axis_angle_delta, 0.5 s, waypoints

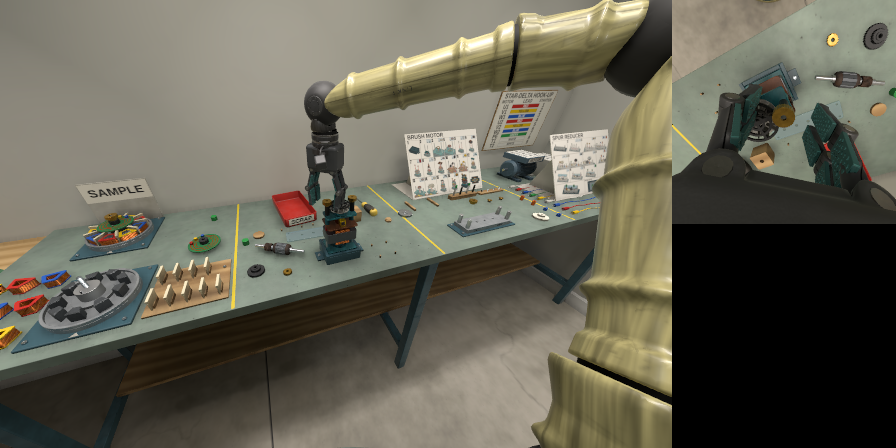R 677 -148 201, 1 0 -100, 62 78 0, 62. Base. Head -15 33. Camera 136 -24 479, 81 -22 -54, -27 -96 0

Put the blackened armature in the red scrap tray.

position: 0.7 2.3 4.7; rotation: 0.01 0.00 1.00 19.4
base: 0.0 0.0 0.0
head: -0.1 0.0
